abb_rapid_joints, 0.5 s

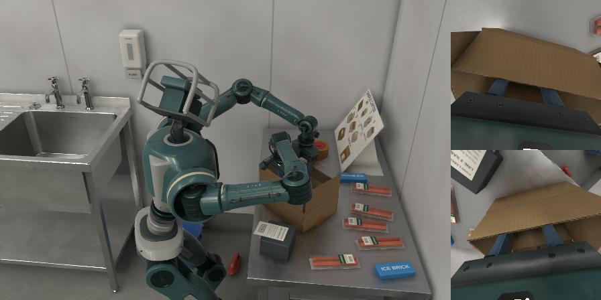R joints 101 20 -93 105 -92 81 -118, 436 1 189, 22 10 -97, -41 91 0, 60. L joints 114 15 -127 73 -55 73 68, 536 103 165, -6 -1 -100, 41 -91 -2, 60. Torso joints 370. Base. Camera -79 -1306 1174, 17 84 -52, 98 -22 -2
T_ROB_R: MoveAbsJ [101.0,20.0,-93.5,105.0,-92.0,80.8,-118.1], vmax, fine, tool0;
T_ROB_R: g_MoveTo 59.8;
T_ROB_L: MoveAbsJ [114.4,15.2,-126.6,73.3,-54.5,73.1,68.1], vmax, fine, tool0;
T_ROB_L: g_MoveTo 60.3;
Set_torso [369.7];
Set_base [0.0,0.0,0.0];

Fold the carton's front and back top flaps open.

T_ROB_R: MoveAbsJ [100.3,23.6,-94.4,114.4,-93.9,80.5,-112.2], vmax, fine, tool0;
T_ROB_L: MoveAbsJ [108.4,11.1,-125.2,52.4,-53.7,80.4,56.1], vmax, fine, tool0;
